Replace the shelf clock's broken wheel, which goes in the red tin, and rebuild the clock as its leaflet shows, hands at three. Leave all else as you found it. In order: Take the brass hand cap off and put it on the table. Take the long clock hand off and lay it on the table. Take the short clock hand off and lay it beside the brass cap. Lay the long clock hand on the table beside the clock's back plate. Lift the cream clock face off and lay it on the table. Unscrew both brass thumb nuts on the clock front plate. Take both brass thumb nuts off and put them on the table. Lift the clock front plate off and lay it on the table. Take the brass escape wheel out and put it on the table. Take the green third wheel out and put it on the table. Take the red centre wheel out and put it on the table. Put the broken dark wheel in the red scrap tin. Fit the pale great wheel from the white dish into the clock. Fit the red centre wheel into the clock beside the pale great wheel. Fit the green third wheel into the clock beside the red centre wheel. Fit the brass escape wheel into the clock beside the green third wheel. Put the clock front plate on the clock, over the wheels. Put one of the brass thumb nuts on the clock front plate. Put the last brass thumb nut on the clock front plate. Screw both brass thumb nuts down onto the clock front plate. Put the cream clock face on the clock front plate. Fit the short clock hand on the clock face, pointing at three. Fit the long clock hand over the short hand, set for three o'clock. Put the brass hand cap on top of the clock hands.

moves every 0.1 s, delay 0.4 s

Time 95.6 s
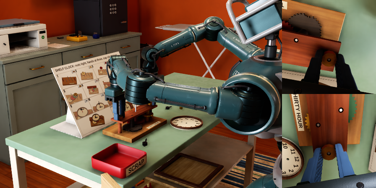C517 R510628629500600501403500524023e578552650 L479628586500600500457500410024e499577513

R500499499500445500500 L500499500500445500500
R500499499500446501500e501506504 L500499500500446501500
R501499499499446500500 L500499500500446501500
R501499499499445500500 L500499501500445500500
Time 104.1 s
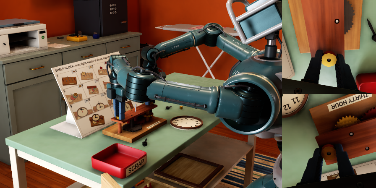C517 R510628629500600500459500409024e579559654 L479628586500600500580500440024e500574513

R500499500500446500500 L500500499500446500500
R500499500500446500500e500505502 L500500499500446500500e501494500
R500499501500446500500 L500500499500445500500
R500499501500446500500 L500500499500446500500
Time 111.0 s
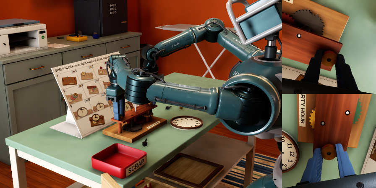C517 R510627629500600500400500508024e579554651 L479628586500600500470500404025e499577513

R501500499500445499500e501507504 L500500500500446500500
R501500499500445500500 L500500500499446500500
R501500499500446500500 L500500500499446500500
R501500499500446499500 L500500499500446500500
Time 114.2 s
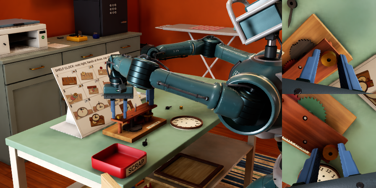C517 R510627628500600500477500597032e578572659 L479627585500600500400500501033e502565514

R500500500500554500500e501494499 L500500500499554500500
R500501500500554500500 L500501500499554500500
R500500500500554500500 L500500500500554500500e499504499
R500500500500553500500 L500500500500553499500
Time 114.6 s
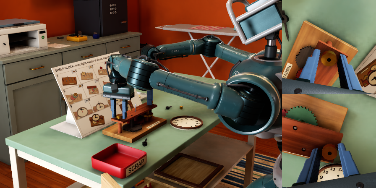C517 R510627628500600500532500595032e578571659 L479627586500600500415500553033e501567514

R500500500500554500500 L500500500500554500500
R500500500500554500500e501492498 L500500500500554500500e499504499
R500500500500554500500 L500500500500554500500
R500499500500554500500 L500500500500554500500
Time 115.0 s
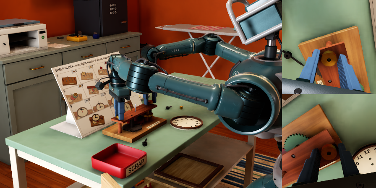C517 R510627629500600500591500542032e578569658 L479627586500600500480500598033e501569514

R500500500500554500500 L500500500500554500500e499503500
R500500500500554500500 L500500500500554500500
R500500500500553500500 L500500500500554500500
R500500500500553500500e500491496 L500500500499553500500e500502501
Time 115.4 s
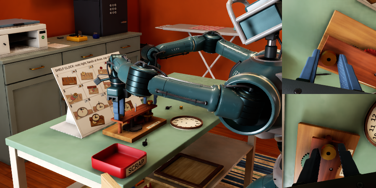C517 R510627629500600500592500461032e578566657 L479627586500600500559500581033e500572513

R500500500500554500500 L500500500499553500500
R501500500500554500500 L500499500500554500500
R500500500500554500500 L500500500500554499500e500501499
R500500500500554500500 L500500500500554500500
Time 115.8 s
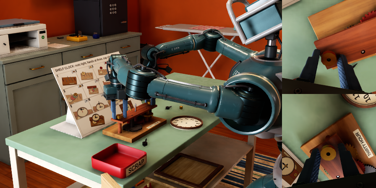C517 R510627629500600500535500406032e579563656 L479628586500600500599500512033e500573513

R500500501500554499500 L500500500500554500500
R500500500500554499500e499490494 L500501500500554500500
R500500500501554500500 L500501500500554500500
R501500500501554500500 L500500500500554500500e500501500
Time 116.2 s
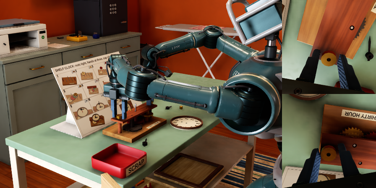C517 R510627629500600500455500411032e579560655 L479627586500600500576500435033e500574513

R500500500500554500500 L500500500500554500500
R500500500500554500500 L500499500500554500500
R500500500500554500500 L500500500500554500500e500500499
R500500500500554500500 L500500500500554500500
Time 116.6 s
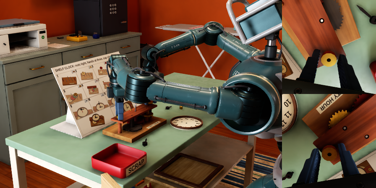C517 R510627628500600500404500473032e579556653 L479628585500600500505500400033e499576513

R500500501500550500500 L500500500500550500500
R500500501500531500500 L500500500500531500500
R500500500500511500500 L500500500500511500500
hold
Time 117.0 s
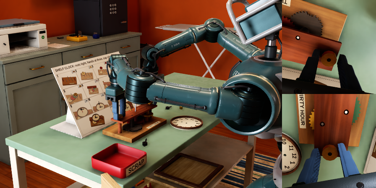C517 R510627628500600500420500560032e578552650 L479627586500600500423500436033e499576513

R500500500500499500467 L500501500500500500467
hold
L500500500
hold
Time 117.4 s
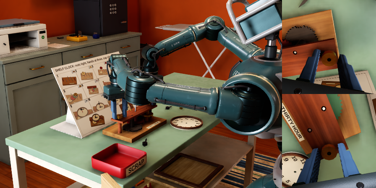C517 R510627629500600500432500574032e578550649 L479627586500600500413500451033e499577513

R500500500500497500500 L500500500500496500500
R500500500500478500500e500501501 L500499500500477500500
R500500499500458500500 L500499500500456500500
R500500499500450500500 L500499500500447500500e501494500
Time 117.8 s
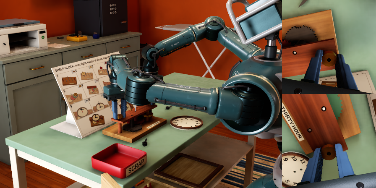C517 R510627629500600500431500573023e578551649 L479628586500600500413500450024e499577513

R501500499500449500500 L500499500500446500500
R501500499500448500500 L500499500500446500500
R501500499500448500500 L500499500500446500500
R500500499500448500500 L500499500500446500500e501495499
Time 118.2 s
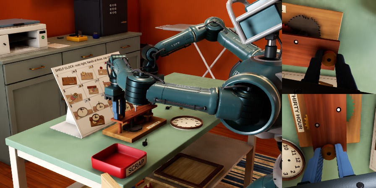C517 R510627629500600500402500520023e579553650 L479627586500600500461500408024e499576513

R500500499500448500500 L500499500500446500500
R501500499500448500500 L500499500500446500500
R501500499500448500500 L500499500500446500500e501495499
R501500499500448500500 L500499500500446501500
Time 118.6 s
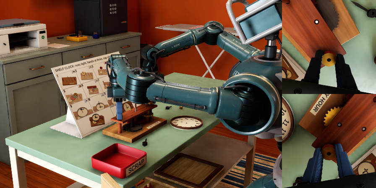C517 R510627629500600500417500444023e579557653 L479627586500600500541500409024e499575513

R501500499500448500500e500505502 L500499500500446501500
R500500499500448500500 L500499500500445500500
R500500500500448500500 L500499500500445500500
R501499500500448500500 L500499500500446500500e501494500
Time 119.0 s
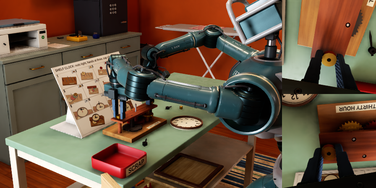C517 R510627629500600500481500402023e579561655 L479627586500600500595500467024e500574513

R500499500500449500500 L500499500500446501500
R500499500500448500500 L500499500500446501500
R500499500500448500500 L500499499500446500500e501495500
R500499500500448500500 L500499500500446500500
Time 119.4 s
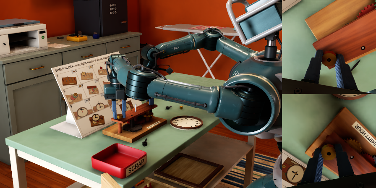C517 R510627628500600500556500417023e579564657 L479627586500600500588500548024e500572513

R500499500500448500500e500503501 L500499500500446500500
R500499500500449500500 L500499500500446500500
R500499500500448500500 L500499500500445500500e501495501
R500499500500448500500 L500499500500446500500
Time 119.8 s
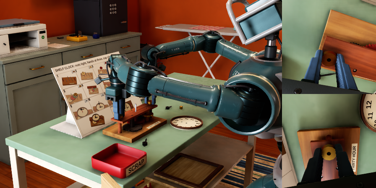C517 R510627628500600500598500482023e578567658 L479627586500600500525500597024e500571513

R500499500500448500500 L500499500500446500500e502493501
R500499500500448500500 L500499500500446500500
R500500500500452500500 L500499500500449500500
R499499500500470500500 L500498500500468500500
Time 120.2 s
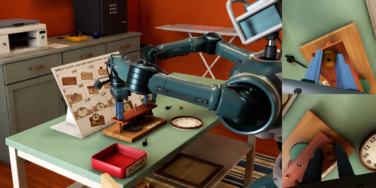C517 R510627629500600500582500557023e578569658 L479627586500600500446500584024e501569514

R499497499 L500497500
R500497499
L500499500
hold
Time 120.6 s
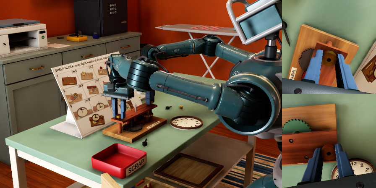C517 R510627629500600500540500592023e578571659 L479627586500600500408500540024e501567514

hold
hold
hold
L500501499
hold
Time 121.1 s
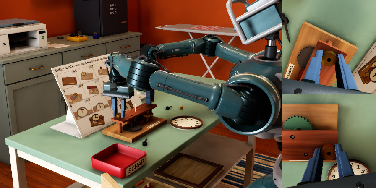C517 R510626629500600500539500592023e578571659 L479626586500600500408500539024e501567514

L500501500
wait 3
R500489500 L500488499500502500500e502492500
R502479502500501500500 L498479497500504500500e503488498
R512483512500504500500 L492485486500510500500e500493489
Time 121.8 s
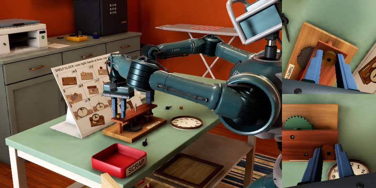C517 R510626629500600500539500592023e578571659 L479627586500600500408500539024e501567514

R523495524500507500500 L485501474500516500500
R529508529499507500500e532501523 L480517467500517500500
R530517529500505500500 L479527465499515500500
R529523528500505499500 L481535468499514500500
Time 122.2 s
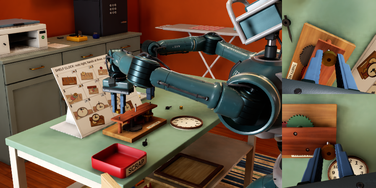C517 R514620632500600500543500590023e581568660 L477621581500600500413500550024e502564512

R526528525500505499500 L485538475500514500500
R522531521500504500500 L491534484500511500500
R518531517500504500500 L496525492500508500500
R511527511500504500500 L499513498
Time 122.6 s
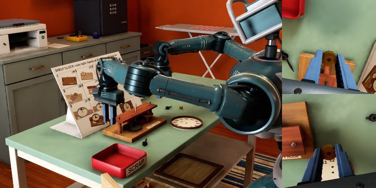C517 R526628645500600500551500586023e595571670 L468634567500600500427500569024e499570500

R505521505
R502511501500501500500 L500500500500500500500
hold
hold
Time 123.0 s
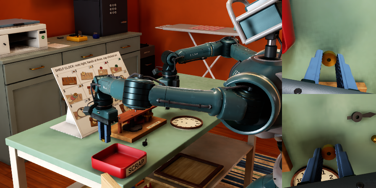C517 R533640651500600500555500583023e603577674 L466643564500600500434500576024e498576497

L500500500
R500501500 L500501500
R499506500 L500506500
R499512500 L500512500e500501502
R500512500 L500512500e500501502
R500509500 L500508500
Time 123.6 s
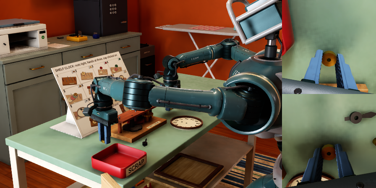C517 R533643651500600500556500583023e604578674 L466643564500600500434500576024e498576497

R500505500 L500505500
hold
hold
R500500500500500500516 L500502500500500500515
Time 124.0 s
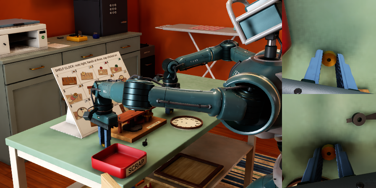C517 R533647651500600500556500583023e603580674 L466647564500600500434500576024e498577498

hold
hold
R500500500
hold
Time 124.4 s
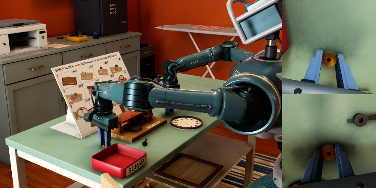C517 R533648651500600500556500583023e603580674 L466648564500600500434500576025e498577498

hold
R500495500 L499493500
R500485500 L499481500
R500478500e501488499 L501472501500504500537
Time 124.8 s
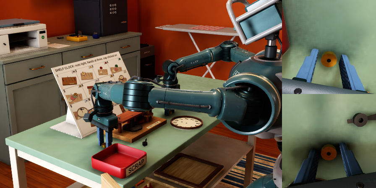C517 R533648651500600500556500583039e603580674 L466648564500600500434500576039e498578498

R500477500 L502469502500510500500
R500483500 L504469506500514500500
L506470511500516500500
L510473515500518500500
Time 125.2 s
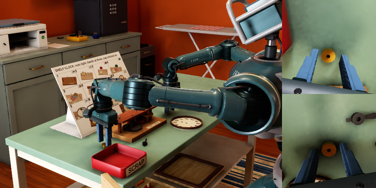C517 R533642651500600500556500583039e604578674 L466641564500600500436500577041e498575497

R500500500 L512475519500518500500
L514478522500518500500e503488518
L516480525500517500500e504487521
L518483526500517500500
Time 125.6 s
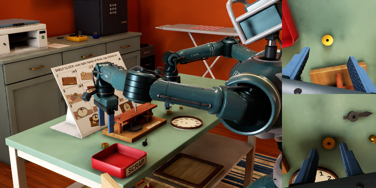C517 R533638651500600500556500583039e604576674 L469628569500600500457500590076e499570500

L518486528500518500500
L518488529500518500500
L519490530500518500500
L519492529500518500500
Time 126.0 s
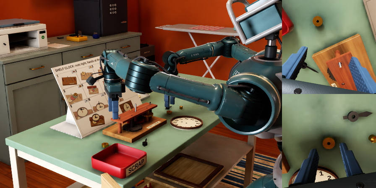C517 R533638651500600500556500583039e604576674 L476619579500600500482500598076e501565508

L518495527500517500500
L517497526500517500500e508498524
L516500524500518500500e509497522
L514502521500518500500e508500519
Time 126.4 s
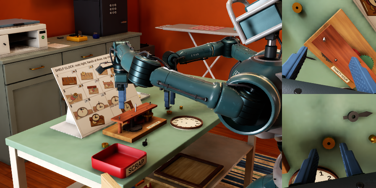C517 R533638651500600500556500583039e604576674 L485614594500600500514500599076e503564519

L512504518500518500500e506504516
L509506513500518500500
L506508509500517500500
L503507505501525500500
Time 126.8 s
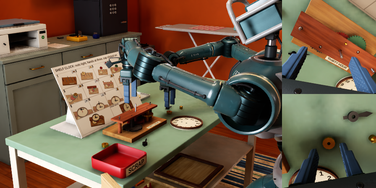C517 R533638651500600500556500583039e604576674 L492614603500600500540500592076e507564529

L501504502501539500500
L500501500500548500500
L500500500499551500500e500503501
L500500500500551500500
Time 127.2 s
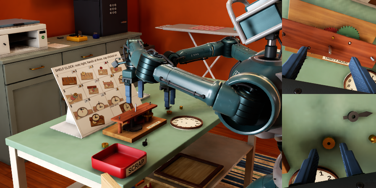C517 R533638651500600500556500583039e604576674 L494617607500600500570500571076e508567533

L500500500500551500500e500501500
L500500500500551500500
L500500500500552500500
L500501500500540500500
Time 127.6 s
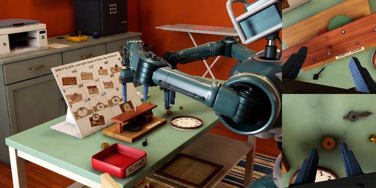C517 R533638651500600500556500583039e604576674 L494617607500600500599500512076e507569533

L500502500500519500500
L500502500
hold
hold
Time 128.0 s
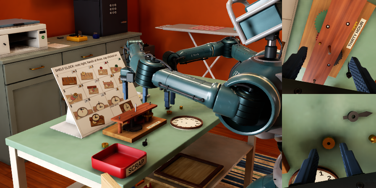C517 R533638651500600500556500583039e604576674 L494618607500600500583500444076e507570533

hold
L500510500
L500519500e498505500
L500523500
L500522500
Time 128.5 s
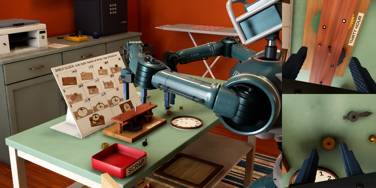C517 R533638651500600500556500583039e604576674 L494618607500600500580500440076e507571533

L500519500
L500513500
L500506500
hold
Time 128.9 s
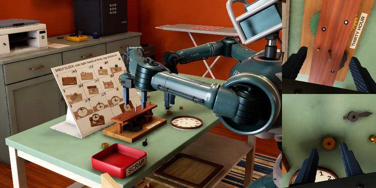C517 R533638651500600500556500583039e604576674 L494626607500600500580500440076e506574533

L500500500
hold
L500500500499500500460
L500500500499500500460
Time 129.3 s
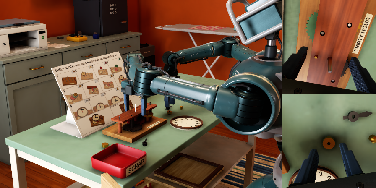C517 R533638651500600500556500583039e604576674 L494631607500600500580500440076e505576532

L500500500500500500460
L500500500501500500460
L500500500500500500490
L500500500500500500490
L500498500500500500490
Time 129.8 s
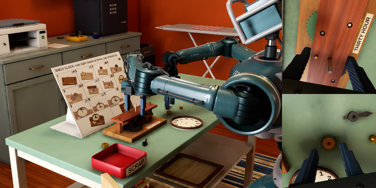C517 R533638651500600500556500583039e604576674 L494631607500600500580500440060e505576533

L500488500
L500476501
L501468501
L502467498
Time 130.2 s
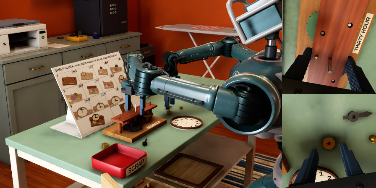C517 R533638651500600500556500583039e604576674 L494631607500600500580500440060e505576533

L510475485e496485484
R499498499500500500492 L520487471e490487468
R496489495 L526500462e487495459
R492480491500501500500 L529511458e487503457
